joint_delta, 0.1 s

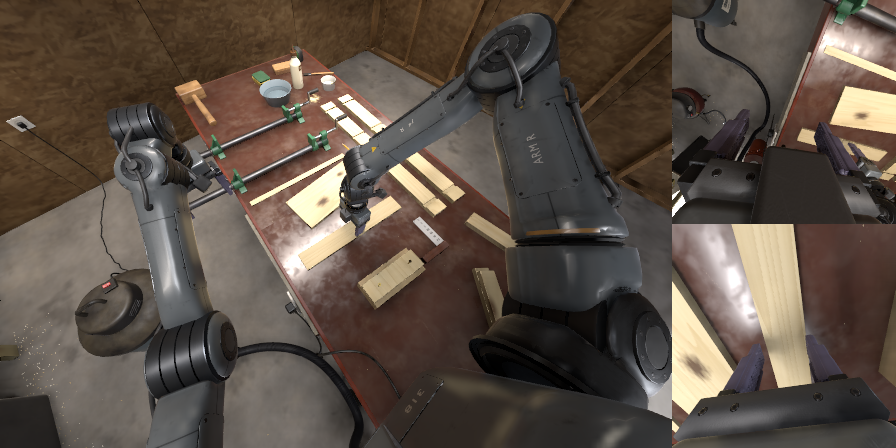R joints -64 139 25 110 -40 5 67, 430 -326 47, 0 0 -100, -99 13 0, 59. L joints 65 -22 -9 48 -2 -115 25, 648 -22 264, 0 0 -100, 0 -100 0, 94. Torso joints 591. Base. Camera 207 -43 725, 34 -32 -88, -68 -74 0

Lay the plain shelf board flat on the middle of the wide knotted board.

R486502500494508492499523 B500500500
